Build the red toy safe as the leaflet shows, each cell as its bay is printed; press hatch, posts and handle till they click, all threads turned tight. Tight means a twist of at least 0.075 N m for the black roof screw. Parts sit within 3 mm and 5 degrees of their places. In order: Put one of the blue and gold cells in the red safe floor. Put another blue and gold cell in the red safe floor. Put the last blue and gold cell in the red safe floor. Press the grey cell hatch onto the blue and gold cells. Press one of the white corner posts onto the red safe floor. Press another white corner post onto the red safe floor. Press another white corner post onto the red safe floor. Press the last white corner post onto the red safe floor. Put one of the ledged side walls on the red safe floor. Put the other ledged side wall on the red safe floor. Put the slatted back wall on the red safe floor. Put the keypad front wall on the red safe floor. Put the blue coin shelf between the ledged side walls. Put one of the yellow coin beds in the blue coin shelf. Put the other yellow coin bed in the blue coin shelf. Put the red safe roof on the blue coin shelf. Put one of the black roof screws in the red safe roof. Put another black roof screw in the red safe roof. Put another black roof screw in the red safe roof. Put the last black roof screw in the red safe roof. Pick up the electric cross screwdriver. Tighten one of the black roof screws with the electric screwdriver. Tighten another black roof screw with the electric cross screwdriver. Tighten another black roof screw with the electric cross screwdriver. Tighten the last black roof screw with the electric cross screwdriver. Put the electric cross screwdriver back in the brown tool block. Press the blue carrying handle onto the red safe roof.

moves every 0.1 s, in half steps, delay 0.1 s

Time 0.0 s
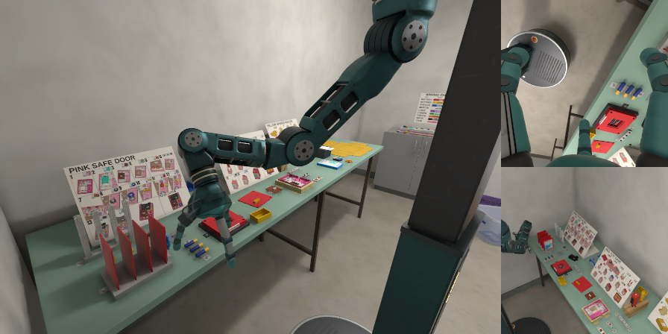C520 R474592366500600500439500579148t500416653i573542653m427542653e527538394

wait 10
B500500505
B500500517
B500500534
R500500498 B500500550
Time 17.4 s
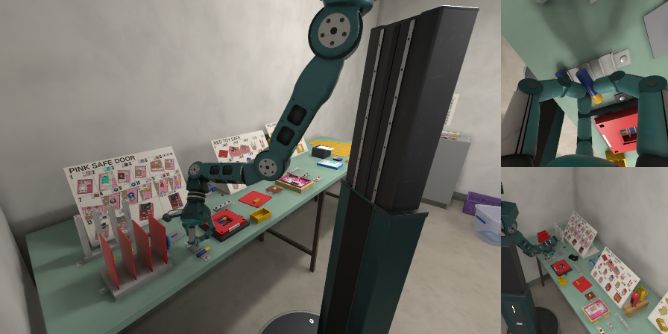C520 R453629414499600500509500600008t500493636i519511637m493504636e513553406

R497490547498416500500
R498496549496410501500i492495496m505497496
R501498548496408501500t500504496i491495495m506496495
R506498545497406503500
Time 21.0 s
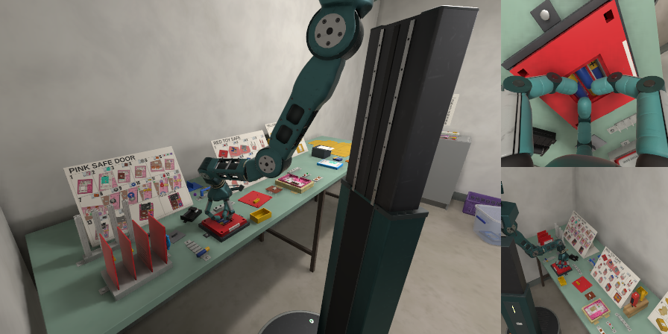C520 R470631451509598484477487404021t500481637i516509636m484509636e515553411

R500472498
R500480500t500499500
hold
hold
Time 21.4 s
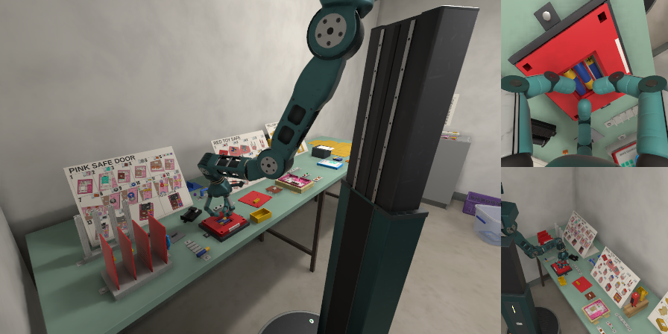C520 R470627451509598484477487404025t500479636i518510636m482511637e516554410

hold
R497490489502500500500
R493482471504500501500
R483486442507500504500i501500500
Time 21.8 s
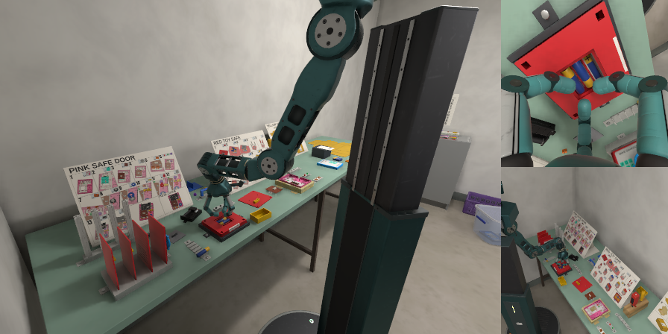C520 R470626449509598485477488404026t500479636i518510636m482511637e516554409

R475496418509500506500
R468502397511500507500
R462506388511500507500
R462510388511500507500
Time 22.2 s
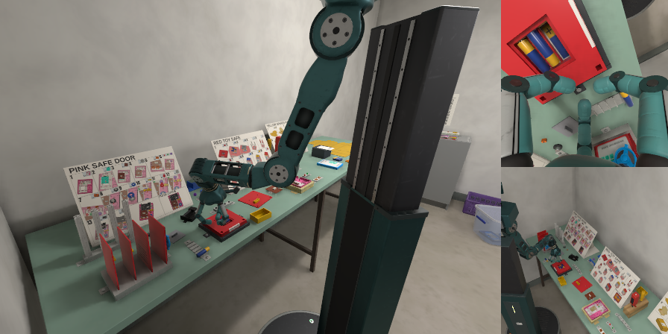C520 R464625431505600493477494403026t500479636i518511636m482511637e520556401

R466512397509500506500
R471512417507500504500
R480512439505500503500
R489508469
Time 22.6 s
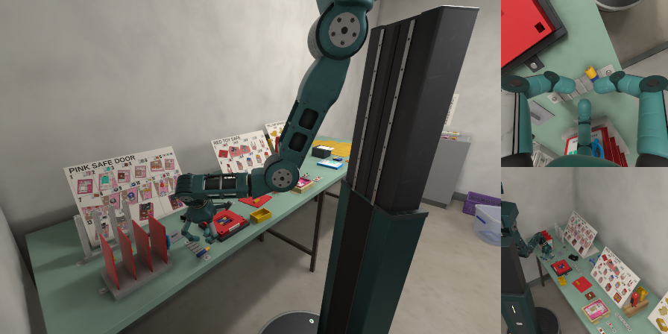C520 R457627412501600500477501403026t500479636i518511636m482511637e518556394

hold
hold
hold
R500500500
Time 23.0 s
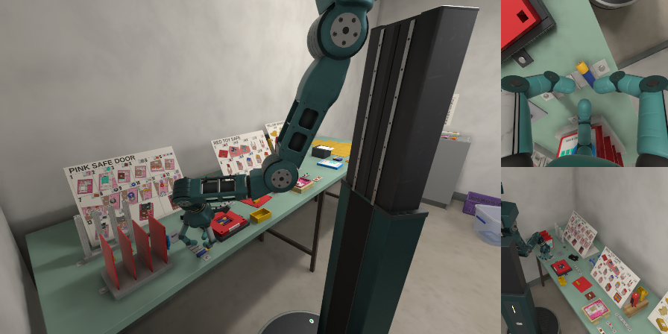C520 R457628409500600501477501403026t500479636i518511636m482511637e517556393

R500502500500498500500
R500516498500492500500
R500532498498488500500
R500540500498490501500
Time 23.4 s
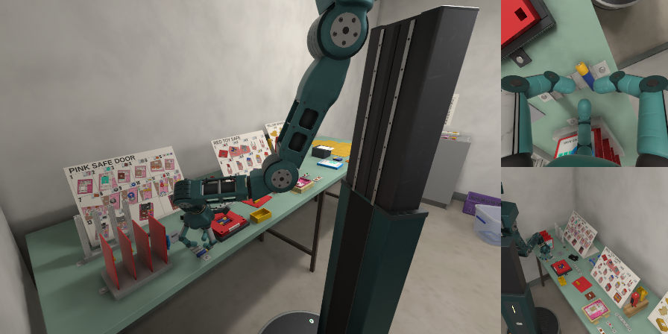C520 R457630409500600500481500402026t500479636i518511636m482511637e517556393

R500538502t500503500i498499500m503499500
R500526500t500505500i496498500m505497500
Rt500505500
Rt500504500i496498500m505497500
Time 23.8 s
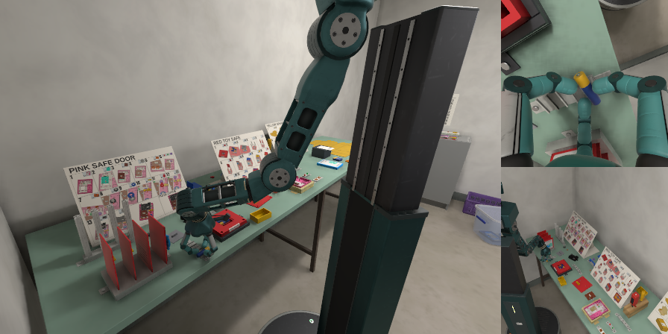C520 R457637409500600499484499401022t500481636i517510636m483510637e515555393

R500500500t500504500i499500500m505497500
Rt500499500m505497499
Rm506497499
Rm506497499
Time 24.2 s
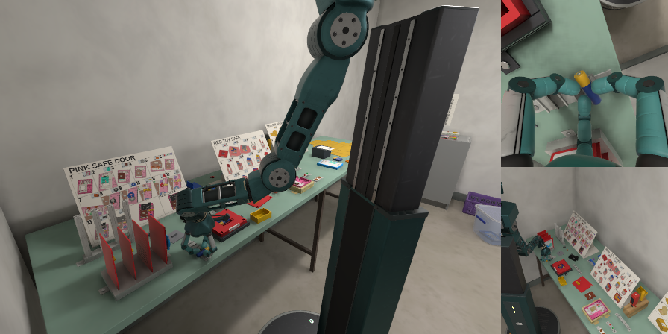C520 R456637409500600499484499401016t500484637i516509637m487507638e515555393

Rm506496499
Ri499500499m506496498
Rm507496498
Rt500502499i497498498m504498496
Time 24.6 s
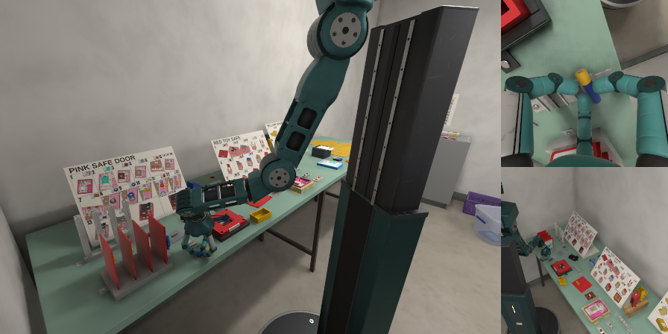C520 R456637409499600499484499401016t500483637i518510637m490506639e515555393

Rt500504498i494496496m506497494
Rt500505497i491495495m508495493
Ri491495495
Rm508495494
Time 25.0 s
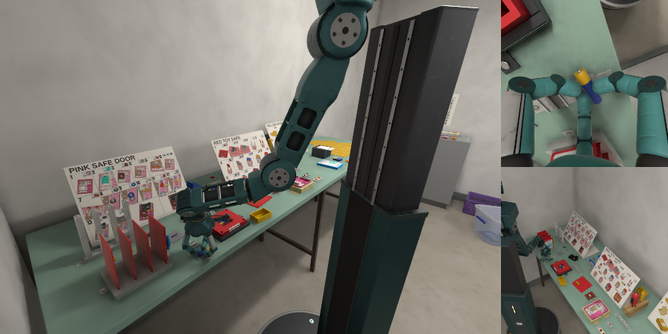C520 R456637409500600499484499401012t500487634i517510637m491505637e515555393

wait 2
R502498499
R502490499
R502478500
R500462502
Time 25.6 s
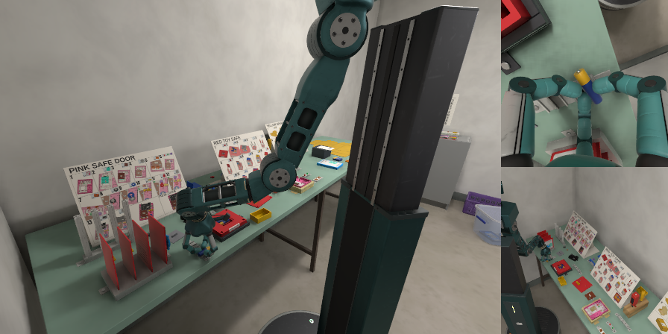C520 R457636409500600499484499401012t500487634i517510637m492505637e516556393

R504454509502500499500
R512460534503502497500
R524472561505504495500
R539482592506504493500
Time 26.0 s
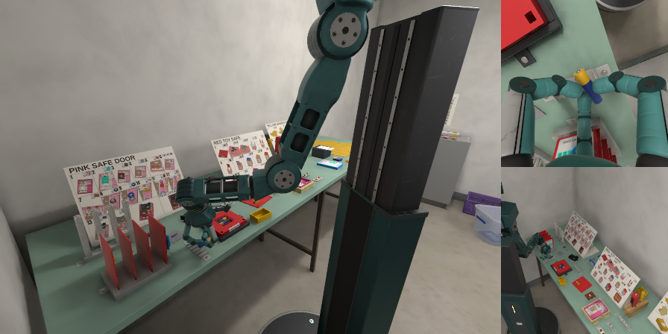C520 R457629410500600500484500401012t500487634i517510637m492505637e519557393

R550486613508506494500
R553490620510506494500
R550496613510506492500
R538504588508504494500
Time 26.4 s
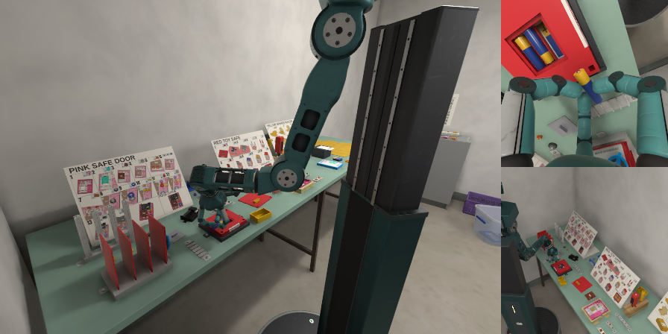C520 R467625434505600505480506402012t500487634i517510637m492505637e524558398

R525510560507504496500
R511514530
R502516509
hold
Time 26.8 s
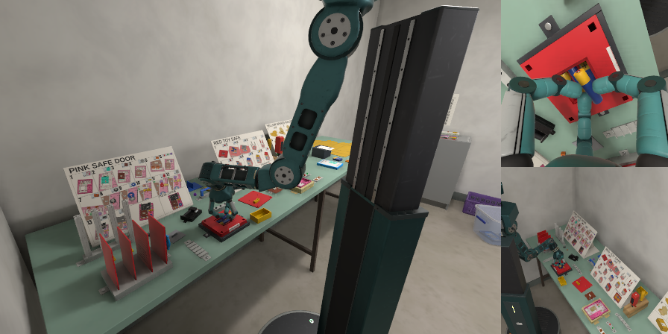C520 R473626448509599509477510403012t500487634i517510637m492505637e524557401

hold
R500500500
hold
R500502498
R499506496502504499500
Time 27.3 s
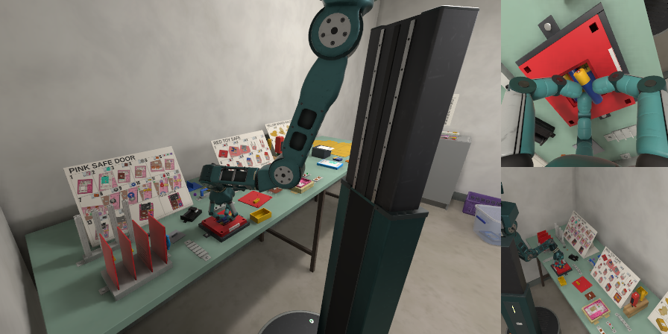C520 R473628448509599509477511403012t500487634i517510637m492505637e524557401

R497510495503506497500
R497514497503506497500
R498518500
R498514500500500500500t500499501i493496497m503498496
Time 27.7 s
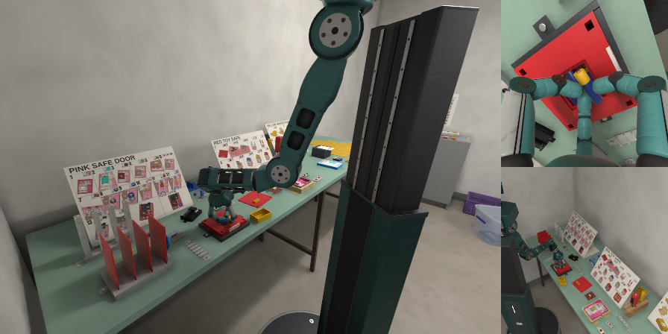C520 R473630447511599511474514404012t500487634i517510637m492505637e521557402

Rt500496502i496498498m497502498
Rt500494502i498499499m493504499
Rt500495502m493504499
R500494498t500496502i499499500m494504500
